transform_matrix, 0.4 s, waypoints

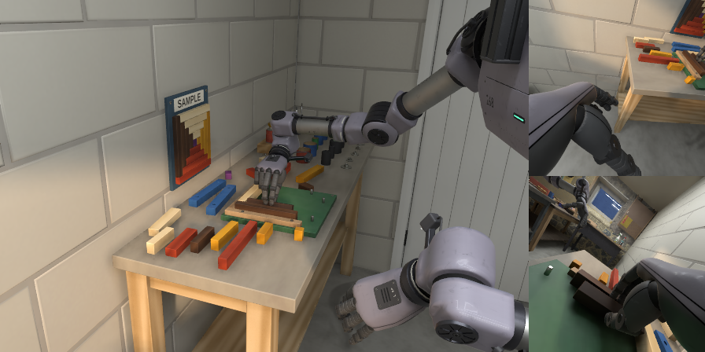R 483 -403 889, 8 46 -89, 17 87 46, 21, tips 15 26 124, 22 62 125, 5 62 126, -12 43 55, -28 40 51. L 236 68 930, -19 -63 -75, -96 -5 29, 96, tips 15 12 123, 26 -105 124, 5 -106 125, -16 -106 122, -40 -102 103. Base. Camera 349 697 1387, 13 -92 -36, -99 -15 2
right matrix: -0.982 0.168 0.081 0.483 0.187 0.870 0.457 -0.403 0.006 0.464 -0.886 0.889; gripper: 0.021; thumb: 0.015 0.026 0.124; index: 0.022 0.062 0.125; middle: 0.005 0.062 0.126; ring: -0.012 0.043 0.055; little: -0.028 0.040 0.051
left matrix: 0.222 -0.957 -0.188 0.236 -0.772 -0.054 -0.634 0.068 0.596 0.285 -0.750 0.930; gripper: 0.096; thumb: 0.015 0.012 0.123; index: 0.026 -0.105 0.124; middle: 0.005 -0.106 0.125; ring: -0.016 -0.106 0.122; little: -0.040 -0.102 0.103
base: 0.000 0.000 0.000

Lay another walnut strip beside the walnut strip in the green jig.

right matrix: -0.982 0.165 0.086 0.485 0.186 0.845 0.502 -0.393 0.010 0.509 -0.861 0.891; gripper: 0.035; thumb: 0.015 0.021 0.124; index: 0.023 0.071 0.125; middle: 0.005 0.071 0.126; ring: -0.012 0.040 0.062; little: -0.027 0.038 0.056
left matrix: 0.221 -0.957 -0.187 0.236 -0.772 -0.054 -0.634 0.068 0.596 0.285 -0.750 0.930
